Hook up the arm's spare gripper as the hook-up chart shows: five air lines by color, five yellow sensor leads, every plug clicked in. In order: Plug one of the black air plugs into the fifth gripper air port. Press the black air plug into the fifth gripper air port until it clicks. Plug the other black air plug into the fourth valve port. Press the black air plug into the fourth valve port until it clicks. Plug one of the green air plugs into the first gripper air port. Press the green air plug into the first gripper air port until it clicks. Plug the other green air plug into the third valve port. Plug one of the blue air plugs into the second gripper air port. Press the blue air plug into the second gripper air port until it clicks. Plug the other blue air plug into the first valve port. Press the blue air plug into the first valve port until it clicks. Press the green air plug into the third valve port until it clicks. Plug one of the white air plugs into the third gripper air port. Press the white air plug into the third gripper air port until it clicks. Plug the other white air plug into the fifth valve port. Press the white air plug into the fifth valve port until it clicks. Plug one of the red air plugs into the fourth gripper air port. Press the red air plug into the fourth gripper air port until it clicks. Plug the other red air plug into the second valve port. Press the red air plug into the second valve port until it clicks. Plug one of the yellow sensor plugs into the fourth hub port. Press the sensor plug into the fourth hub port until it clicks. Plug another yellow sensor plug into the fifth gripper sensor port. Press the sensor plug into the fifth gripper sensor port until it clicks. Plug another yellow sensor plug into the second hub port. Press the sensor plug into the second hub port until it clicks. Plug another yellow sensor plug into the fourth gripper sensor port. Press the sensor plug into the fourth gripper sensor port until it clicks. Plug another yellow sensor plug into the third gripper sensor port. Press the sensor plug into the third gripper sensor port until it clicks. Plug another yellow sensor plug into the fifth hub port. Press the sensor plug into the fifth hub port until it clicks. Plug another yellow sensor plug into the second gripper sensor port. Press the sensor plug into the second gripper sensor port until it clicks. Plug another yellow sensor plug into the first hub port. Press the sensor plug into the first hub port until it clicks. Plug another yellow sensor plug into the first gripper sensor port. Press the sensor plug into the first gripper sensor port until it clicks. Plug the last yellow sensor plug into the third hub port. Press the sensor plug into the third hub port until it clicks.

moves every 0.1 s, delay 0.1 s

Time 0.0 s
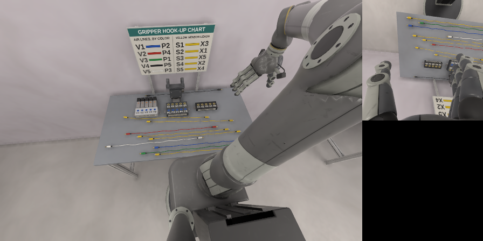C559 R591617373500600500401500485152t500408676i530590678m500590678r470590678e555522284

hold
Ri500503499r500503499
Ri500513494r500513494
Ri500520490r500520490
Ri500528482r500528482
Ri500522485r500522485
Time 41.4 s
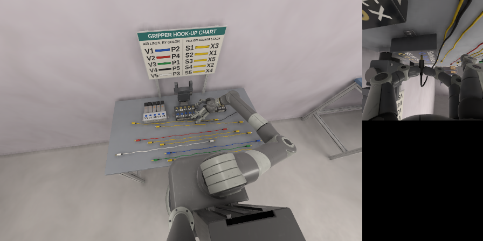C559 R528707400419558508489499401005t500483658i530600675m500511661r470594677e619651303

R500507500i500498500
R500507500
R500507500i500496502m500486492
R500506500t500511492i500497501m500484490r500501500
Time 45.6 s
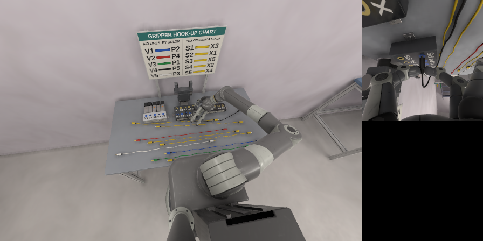C559 R526709401432573505488496401008t500482659i530625657m500514662r470625657e619638312

Rt500516489i500493506m500475482r500491508
Ri500492506r500492507
Rt500517490i500492506m500474483r500492506
Rt500514492i500492506m500478487r500492506
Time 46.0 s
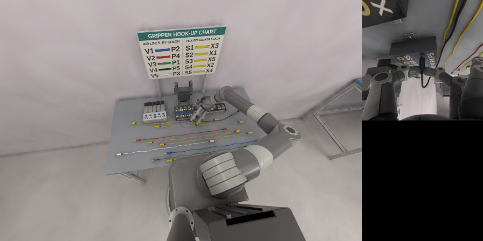C559 R526709401432573505488496401006t500483657i530618663m500512659r470617663e619639312

R500500500t500510495i500492505m500483491r500491506
R500501500t500507496i500492505m500488494
R501502500i500492505r500499501
R501505500t500508495i500492505m500486492
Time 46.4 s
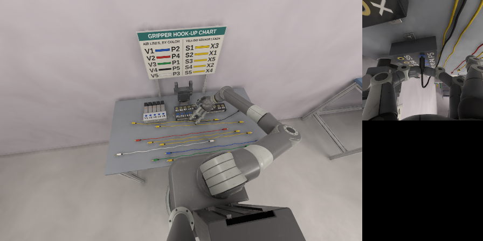C559 R526709401432573505488496401005t500483658i530607670m500512660r470604673e619639312

R501508499t500510494i500493504m500483490r500505497
R501510499t500512493i500496502m500481488
R500512500t500513493m500479487
R500512500t500515491i500499500m500476485
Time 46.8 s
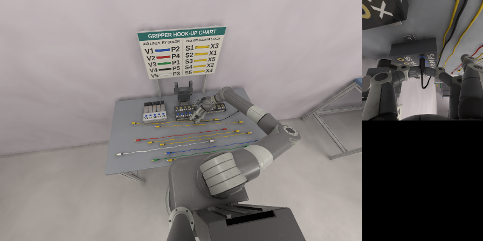C559 R526710401432573505488496401006t500483657i530600675m500512660r470606672e619640312

R500509499t500516490i500498501m500473482
R500506499i500498501
R500502499i500497501
R500500499
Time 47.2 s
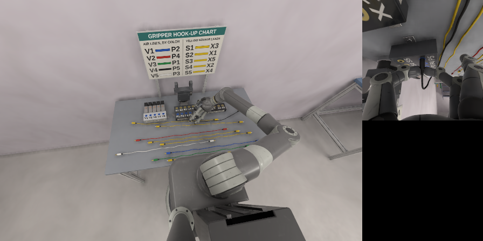C559 R526710401432573506488496401006t500483657i530598675m500513659r470607671e619640312

R500498500
R500498500
Rt500514492i500498501m500478486
Rt500510494i500494502m500483489r500498501
